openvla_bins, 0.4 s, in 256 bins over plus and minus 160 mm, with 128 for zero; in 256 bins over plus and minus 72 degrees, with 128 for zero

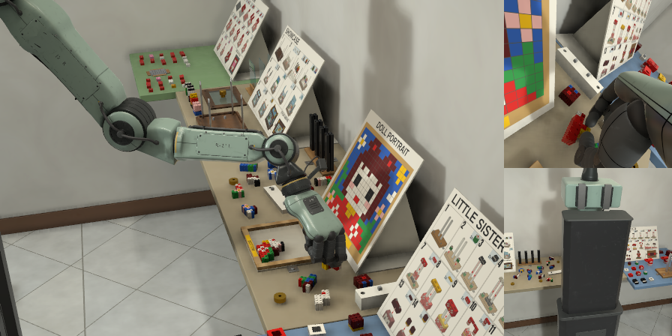R 157 206 1661, 6 91 41, 53 32 -79, 2, tips 22 39 129, 24 68 131, 8 53 78, -13 50 70. Base. Camera 940, -5 -90 -43

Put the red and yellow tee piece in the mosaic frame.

110 109 153 126 88 109 0 128 128 128 128 128 128 128 129 127 128 129 127 128 128 128
